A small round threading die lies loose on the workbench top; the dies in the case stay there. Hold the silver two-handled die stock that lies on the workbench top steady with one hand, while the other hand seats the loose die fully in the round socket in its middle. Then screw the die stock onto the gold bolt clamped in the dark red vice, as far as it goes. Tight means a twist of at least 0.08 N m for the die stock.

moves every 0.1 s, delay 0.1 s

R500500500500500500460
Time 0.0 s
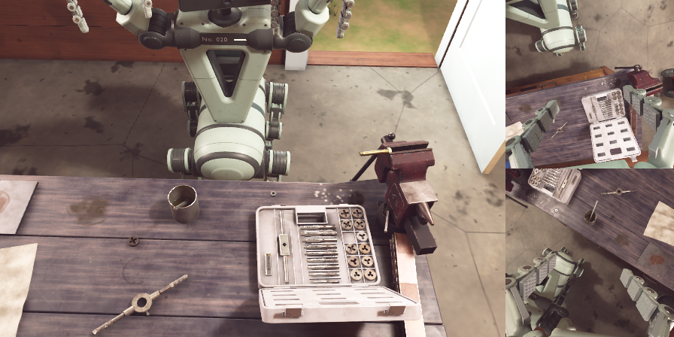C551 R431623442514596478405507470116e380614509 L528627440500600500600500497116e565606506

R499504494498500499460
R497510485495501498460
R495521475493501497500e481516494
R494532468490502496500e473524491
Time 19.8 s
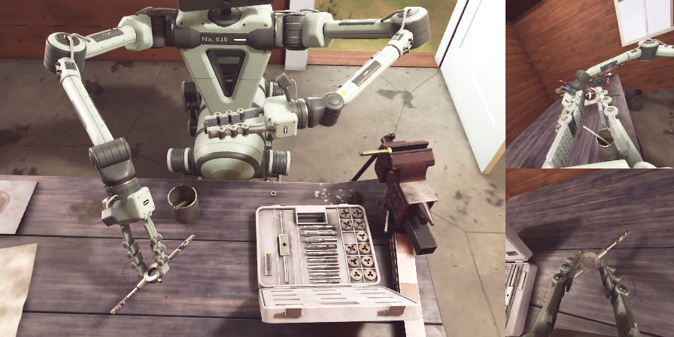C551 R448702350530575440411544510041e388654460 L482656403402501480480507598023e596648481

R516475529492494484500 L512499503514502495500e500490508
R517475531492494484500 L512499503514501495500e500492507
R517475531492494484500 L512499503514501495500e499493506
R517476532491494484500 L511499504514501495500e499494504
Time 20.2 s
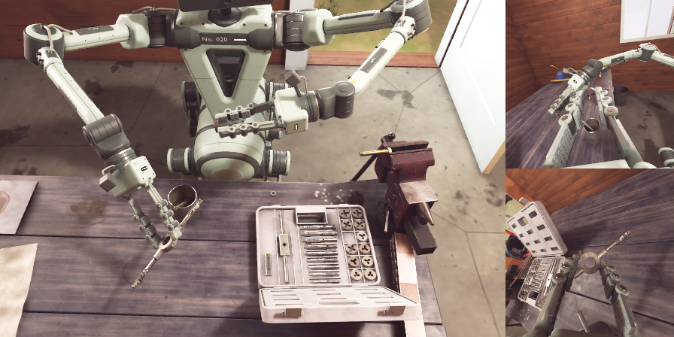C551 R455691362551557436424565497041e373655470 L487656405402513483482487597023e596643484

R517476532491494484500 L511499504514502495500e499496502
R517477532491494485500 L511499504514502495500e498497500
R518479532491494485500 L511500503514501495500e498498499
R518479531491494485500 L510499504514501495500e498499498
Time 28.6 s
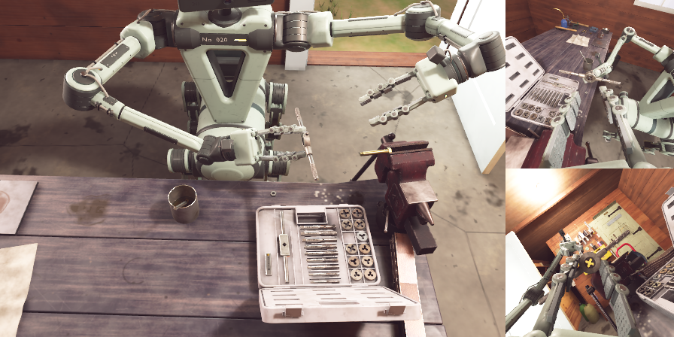C551 R528680413588460474515575436041e397674450 L567657417415551486466470589040e613660504

R530510500504499503500 L546502502488501487500e499494505
R529508499505499502500 L538501501488501487500
R524505498505499501500e520499496 L525501499490501489500
R517502498504499501500 L515501497492501492500
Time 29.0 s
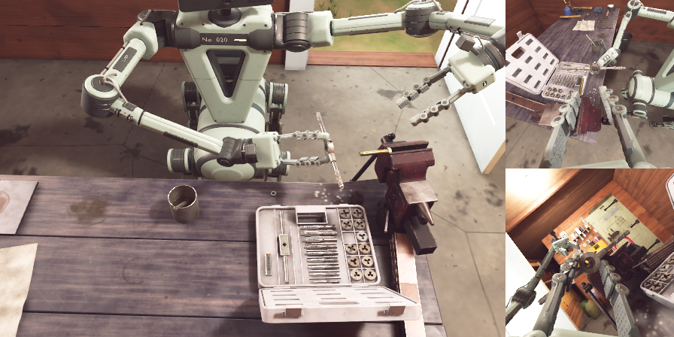C551 R541685413590465474513579440041e408677447 L588658418425562477464492593040e613658506

R508500499
hold
hold
R500499500 L500500500
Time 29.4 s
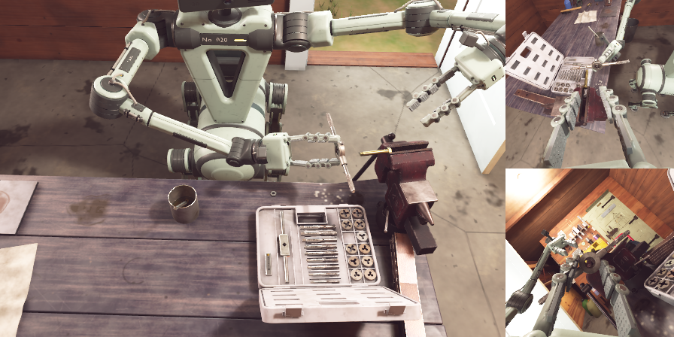C551 R546686412591467473513581443041e413676446 L592658417430566473465501594040e614658506

R500499500500500500500
hold
hold
R502498497
R505496494
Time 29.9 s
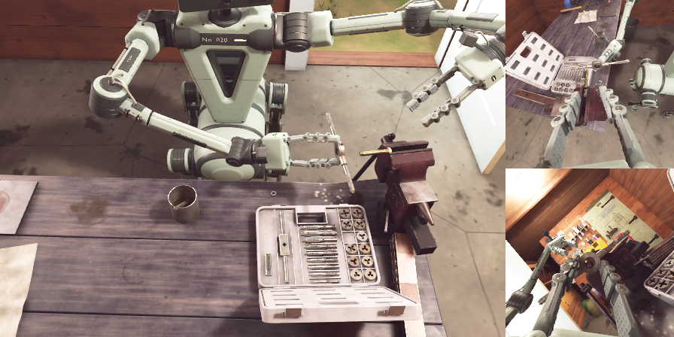C551 R546685412591467473513582444041e412676446 L592658417430566473465501594040e613658506

R507494491500500501500
R508492489
R509491488500500501500
R510493489
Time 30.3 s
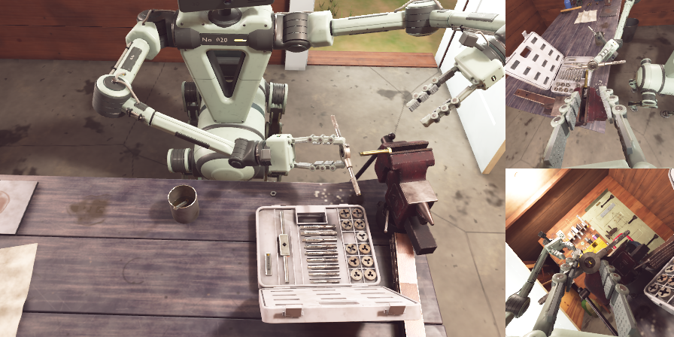C551 R548683408591468473512582444041e415675446 L592658417430566473465501594040e613658506

R509495493499501501500
R508497498
R506498499
R504500500
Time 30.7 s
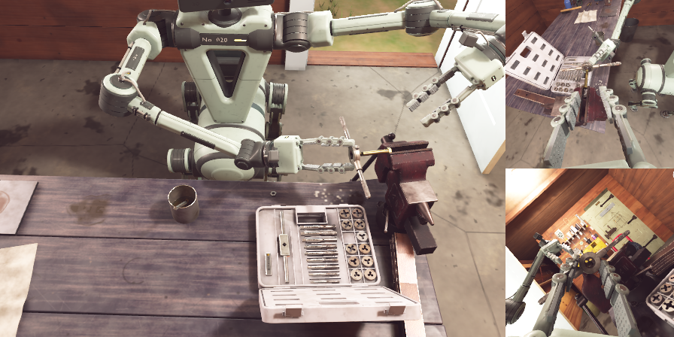C551 R553681405591469473510581443041e419674446 L592658417430566473465501594040e613658506

R502500501
R502499501
hold
R501499499
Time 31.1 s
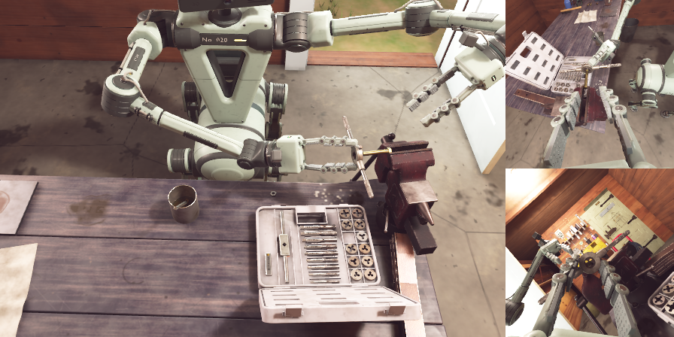C551 R554681405591470473510581443041e420674446 L592658417430566473465501594040e613658506

R501499499
hold
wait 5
R501498500514500502500e496488502
R500497500528500504500
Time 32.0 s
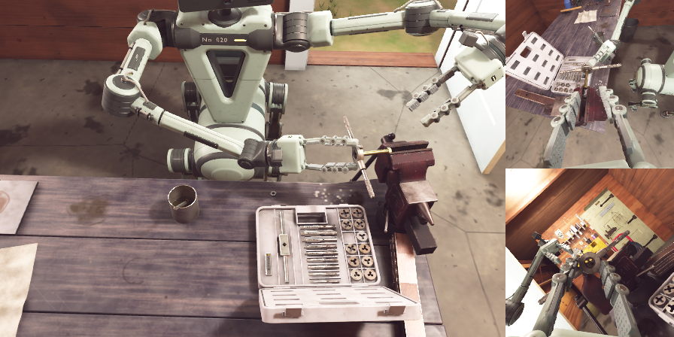C551 R554681405591470473510581443041e421674446 L592658417430566473465501594040e613658506

R500497501533500505500e492475505
R500497502533499504500e496469507
R500497502532499504500
R500497502532499504500
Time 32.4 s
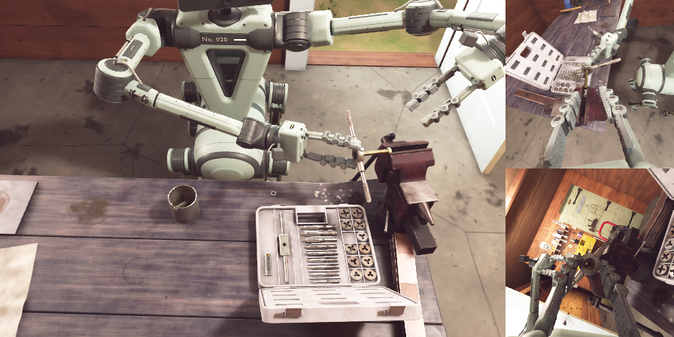C551 R554680405593492463503599486040e418662448 L592658417430566473465501594040e614658506

R500497501533499503500
R500496501533499503500
R500496500533500504500
R500496500532500504500
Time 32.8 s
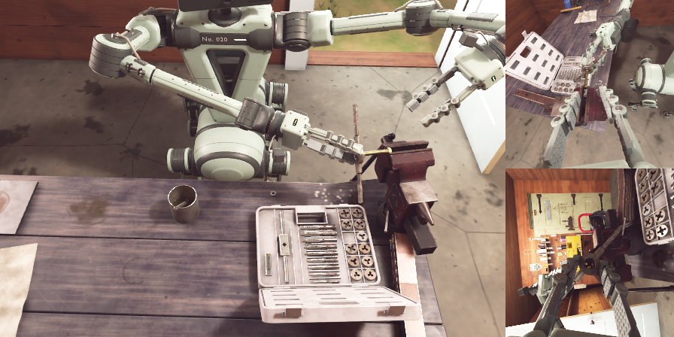C551 R554679405592517466496593536040e419649453 L592658417430566473465501594040e614658506

R500496499532500503500
R500496499532500503500e513492504
R500496498532501503500e516496502
R500496498532501503500e519500500
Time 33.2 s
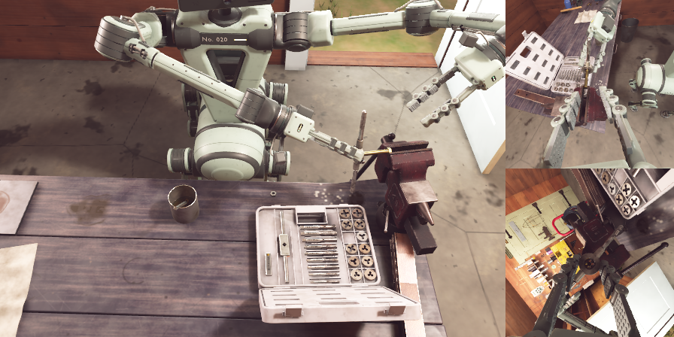C551 R554678405590538481489564576040e425641456 L592658417430566473465501594040e614658506

R500496498532501504500e522504499
R501496497532502504500
R501497497532502504500
R501497496531502503500
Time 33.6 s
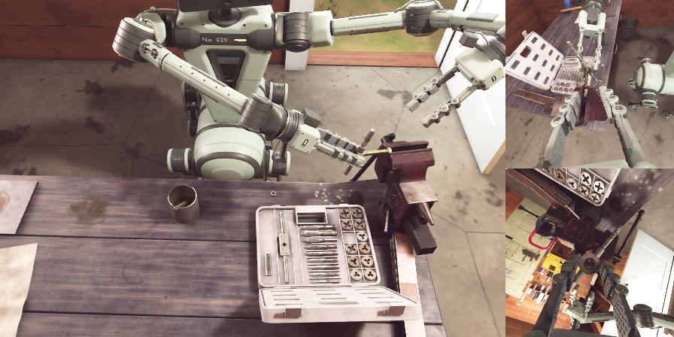C551 R554678404587550504486518597040e436643456 L592658417430566473465501594040e614658506

R501498496529502503500
R501498496527502503500
R500499497520502502500
R500499497509502500500
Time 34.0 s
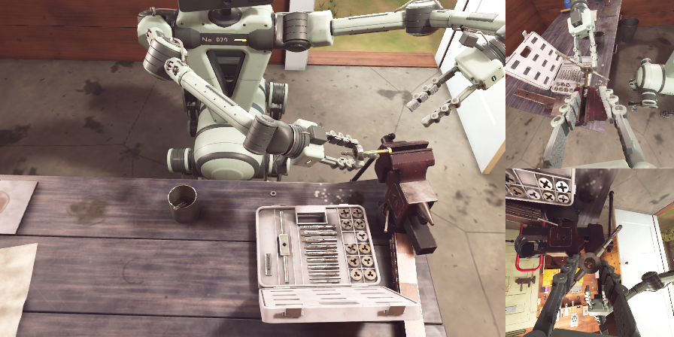C551 R555677403583549526486472595040e452655454 L592658417430566473465501594040e614658506

R499499498
hold
hold
hold
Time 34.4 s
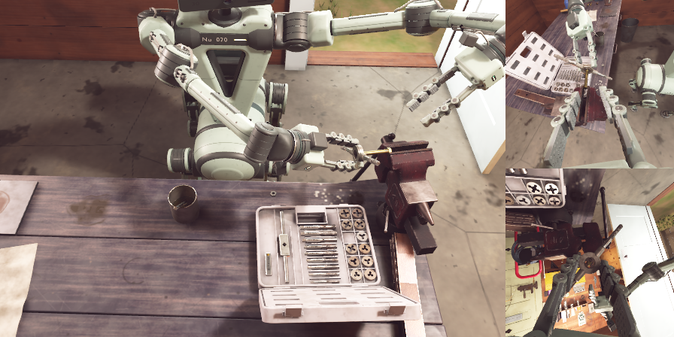C551 R555677403583547530487464593040e455659454 L592658417430566473465501594040e614658506

R499499498500501500512
hold
hold
hold
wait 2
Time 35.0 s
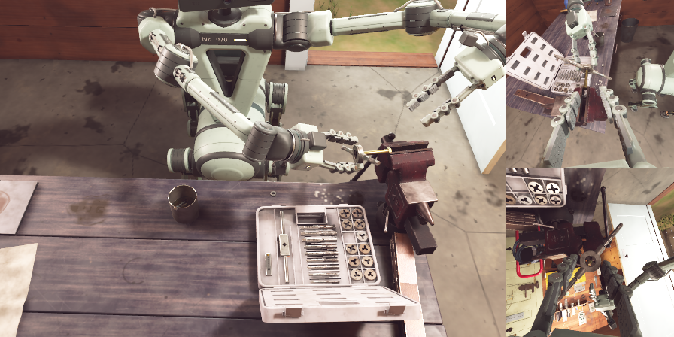C551 R554677402583547529488465593052e455658454 L591658417430566473465501594040e614658506

R496501499
R487501498
R485496501500502498460
R492488509499506494460
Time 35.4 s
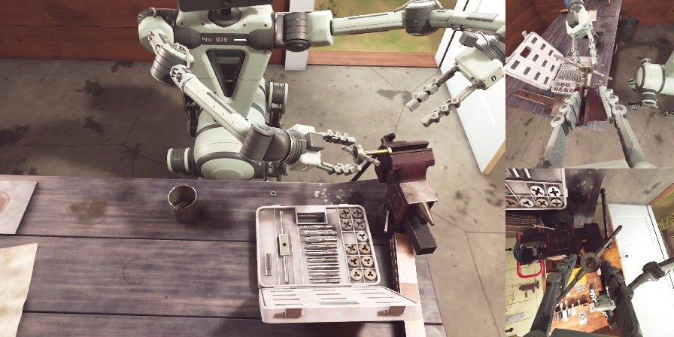C551 R552677402583547529488464593052e451657453 L592658417430566473465501594040e614658506

R499482515498508491460
R501481517498508490500
R501482516499508489500
R501482516499508489460
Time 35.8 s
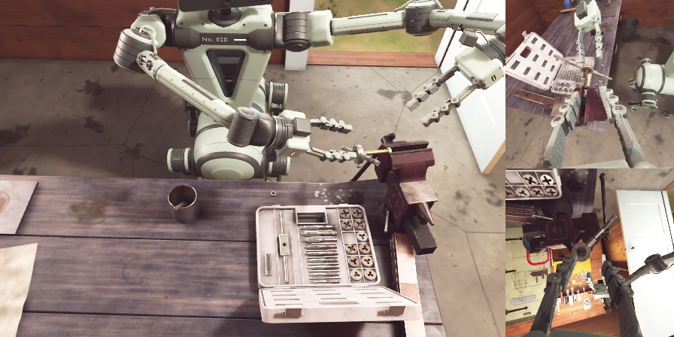C551 R550671407591537518494468594049e432647454 L592658418430566473465501594040e614658506

R505484510499506492462
R514489499
R519493488
R518495480
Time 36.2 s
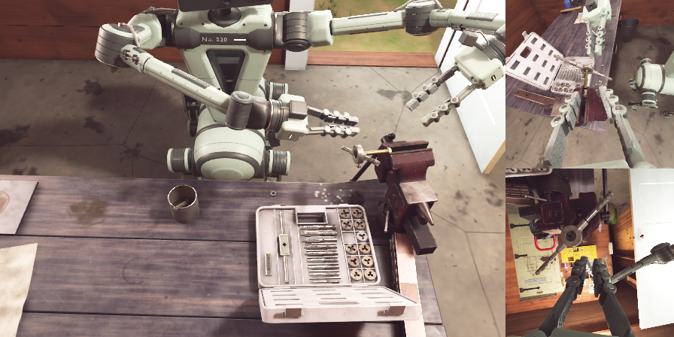C551 R553664411596526509499469595012e425645454 L591658418430566473465501594040e614658506

R513498474
R510504469
R508515466
R507528465
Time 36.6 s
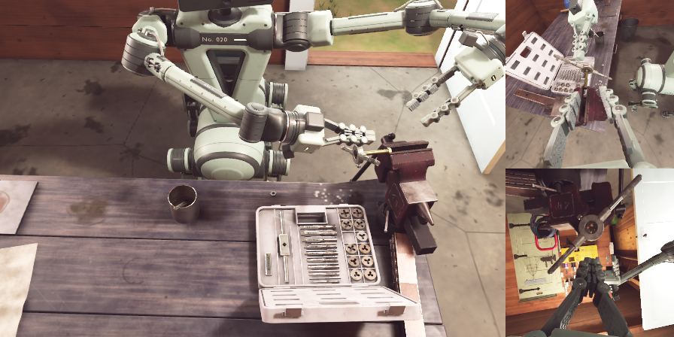C551 R559663400596527510498469595000e440651453 L592658418430566473465501594040e614658506

R504538472
R502547483
R500549498e486516493
R498546514e467504491
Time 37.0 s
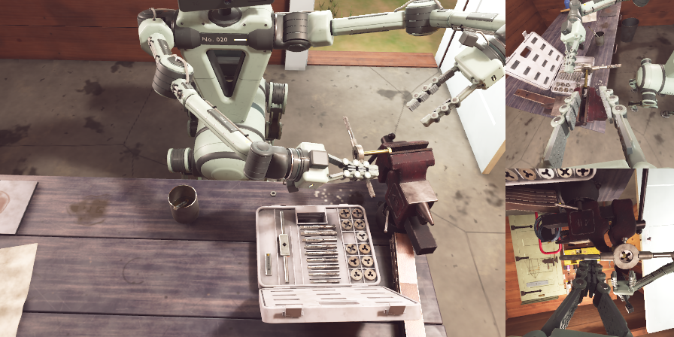C551 R561679389596527510498469595000e452667451 L592658418430566473465501594040e614658506

R495538528e457496492
R493526541
R492510548
R492493550
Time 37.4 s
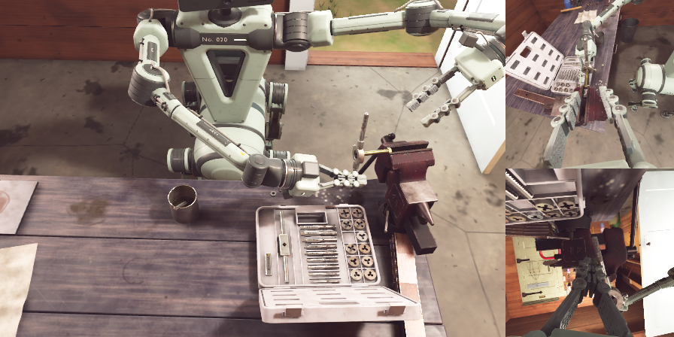C551 R560695400596526509499469595000e436666447 L592658417430566473465501594040e614658506

R494477545
R496465536
R498456522
R500451505
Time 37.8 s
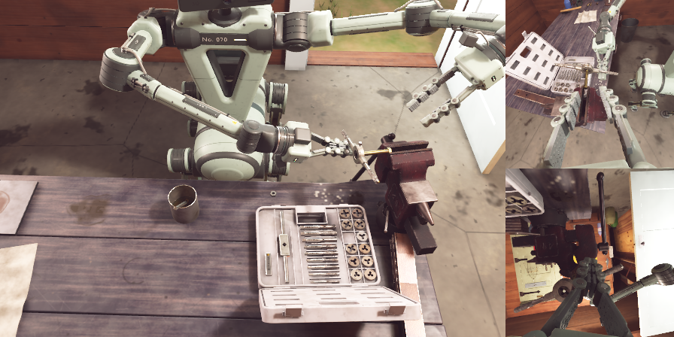C551 R557687418596526509500469595000e423655450 L592658417430566473465501594040e614658506

R502452489
R505459473
R506471461
R507486452
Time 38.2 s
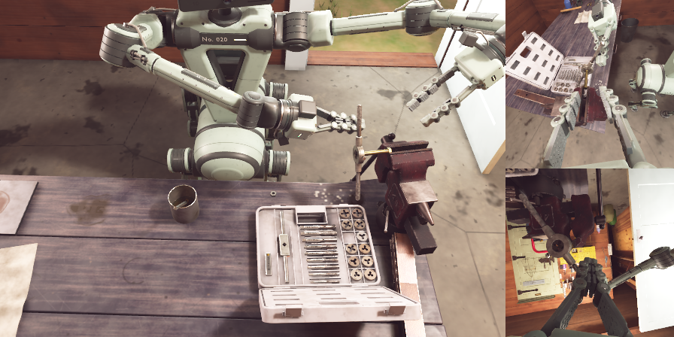C551 R558667415596527510499469595000e428645455 L592658418430566473465501594040e614658506

R507502451
R506518455
R505531462
R503542473
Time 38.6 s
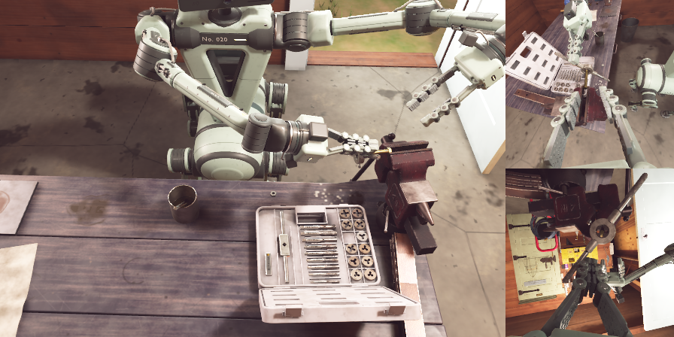C551 R561667395596527511498469595000e446655452 L592658418430566473465501594040e614658506

R501548487
R499549504
R497544520e461499491
R494534535
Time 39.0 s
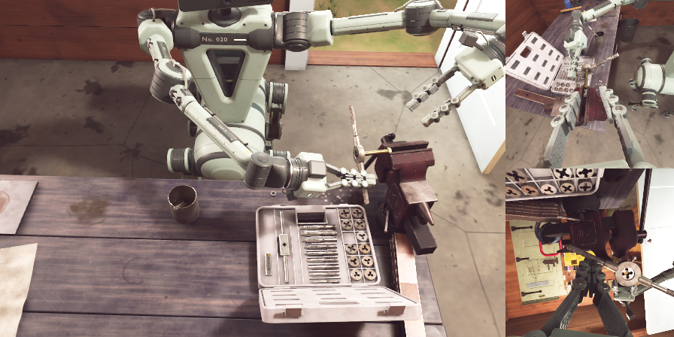C551 R561686390596526510498469595000e449668450 L592658417430566473465501594040e614658506

R492520545
R492502550
R494493543
R497495524
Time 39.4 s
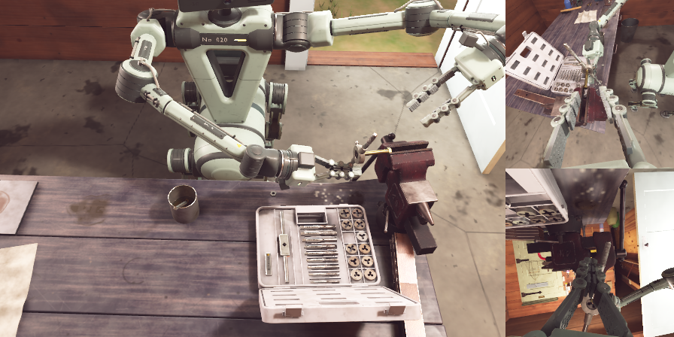C551 R558695407596526508500469595000e429663448 L591658417430566473465501594040e614658506

R500499508
hold
hold
R498482513
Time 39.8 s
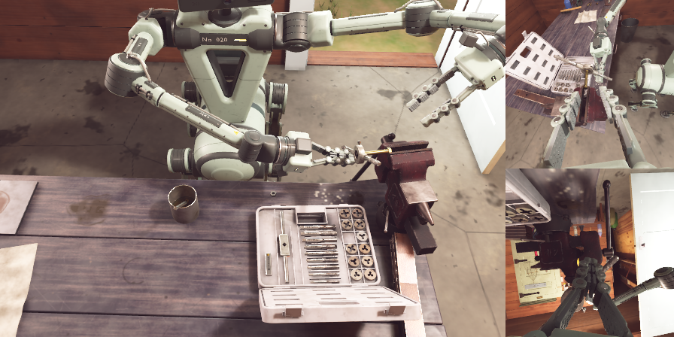C551 R558694413596526509499469595000e426660448 L592658417430566473465501594040e614658506

R497464524
R498452519
R500450504
R502453485
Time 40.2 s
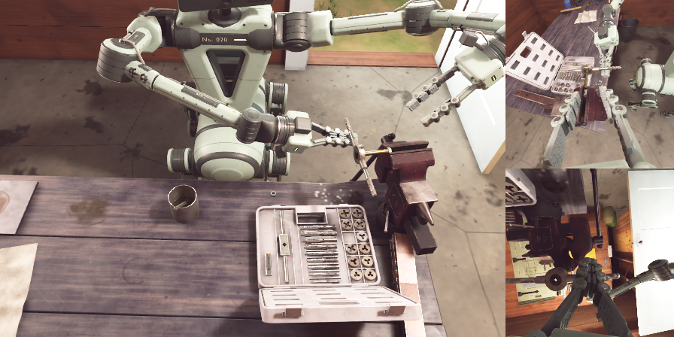C551 R557681420596527509499469595000e423651452 L592658418430566473465501594040e614658506

R504460472
R506473459
R507487452
R507505453
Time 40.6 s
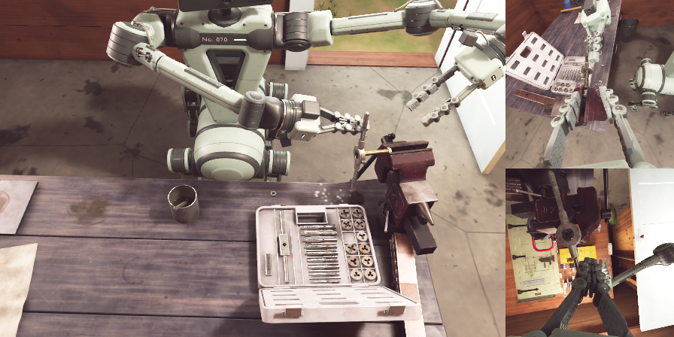C551 R558664409596527510499469595000e432645455 L591658418430566473465501594040e614658506

R506518456
R505531464
R503542473
R501548488
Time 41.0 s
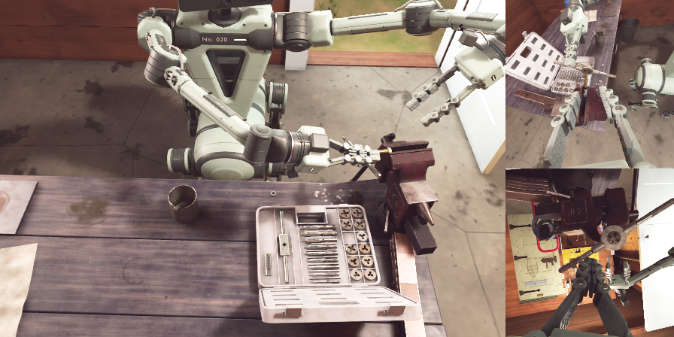C551 R561670392596527511498469595000e451660452 L592658418430566473465501594040e614658506

R499550504
R496543520e461497491
R494534533
R493519543
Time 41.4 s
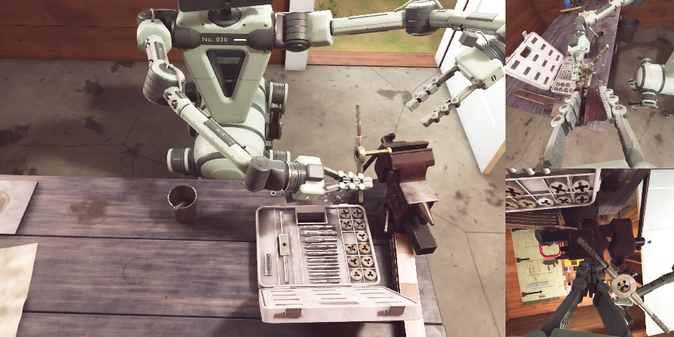C551 R561691393596526510499469595000e444667449 L592658417430566473465501594040e614658506

R492504550
R493487548
R494473542
R496461530
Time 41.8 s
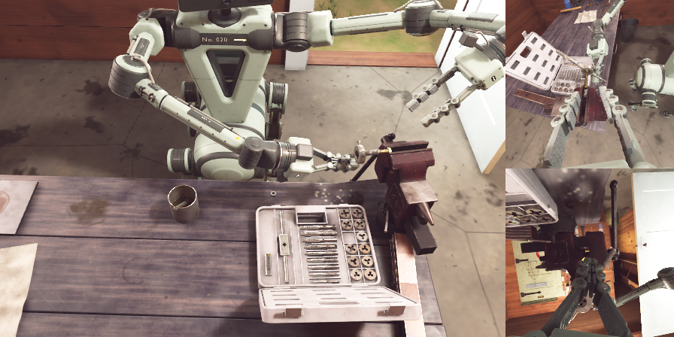C551 R558693412596526508500469595000e427660448 L591658417430566473465501594040e614658506

R498452517
R501451499
R503454482
R505463467
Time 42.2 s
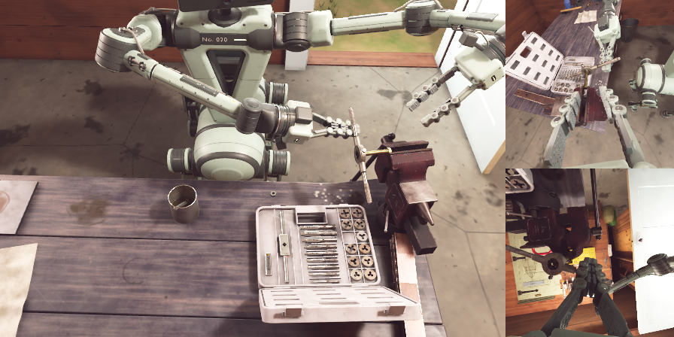C551 R557674420596527509499469595000e424646454 L591658418430566473465501594040e614658506

R507474457
R507492453
R506508452
R506523457
